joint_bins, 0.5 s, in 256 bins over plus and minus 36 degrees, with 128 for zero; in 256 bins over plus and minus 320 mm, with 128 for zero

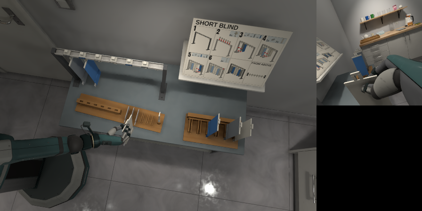R joints -24 34 102 -24 70, 692 323 332, 37 78 -50, 91 -41 2, 0, tips 16 43 124, 21 51 125, 6 53 124. Torso joints 658. Base. Camera 854 169 1316, -3 27 -96, 99 16 1

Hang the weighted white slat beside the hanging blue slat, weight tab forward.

128 128 128 128 128 0 128 128 128 128 128 128 128 128 128 128 82 128 128
